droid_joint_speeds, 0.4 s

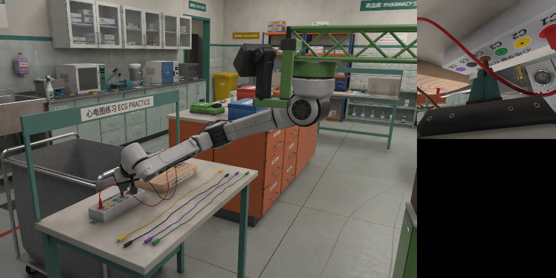R joints 18 68 -98 79 30 -87 102, 1003 110 92, 53 -36 -76, 54 84 -2, 5. Torso joints 445. Base. Camera 245 1114 625, 35 -90 -26, -93 -37 1

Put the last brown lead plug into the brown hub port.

[0.00, -0.04, -0.02, -0.02, -0.03, 0.03, 0.01, 1.00, 0.000, 0.000, 0.000, 0.000]
